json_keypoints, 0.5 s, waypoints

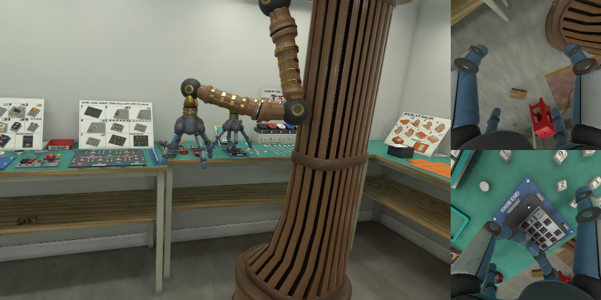R 570 -10 817, 0 0 -100, -94 35 0, 9, tips 0 -14 163, 128 0 171, 0 15 163, -126 0 172. L 199 538 915, 0 0 -100, 0 -100 0, 195, tips 0 110 179, 110 0 179, 0 -110 179, -110 0 179. Base. Camera -855 1211 1276, 75 -62 -25, -62 -78 7
{"right": {"points": [570.6, -9.8, 937.5, 583.8, -14.9, 817.5, 556.8, -5.0, 817.5], "thumb": [0.0, -13.7, 163.2], "index": [127.6, 0.0, 171.4], "middle": [0.1, 14.6, 163.4], "ring": [-126.4, 0.0, 171.8]}, "left": {"points": [199.1, 538.5, 1034.8, 198.8, 430.8, 914.8, 198.8, 646.2, 914.8], "thumb": [0.0, 109.8, 178.8], "index": [109.8, 0.0, 178.8], "middle": [0.0, -109.8, 178.8], "ring": [-109.8, 0.0, 178.8]}, "base": [0.0, 0.0, 0.000]}

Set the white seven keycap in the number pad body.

{"right": {"points": [570.9, -9.6, 931.7, 580.3, -13.0, 811.7, 561.4, -6.2, 811.7], "thumb": [0.0, -10.2, 161.0], "index": [128.5, 0.0, 170.7], "middle": [0.1, 9.4, 160.1], "ring": [-126.3, 0.0, 171.9]}, "left": {"points": [199.1, 538.2, 1034.8, 198.9, 430.6, 914.7, 199.0, 646.0, 914.9]}, "base": [0.4, 0.7, 0.000]}
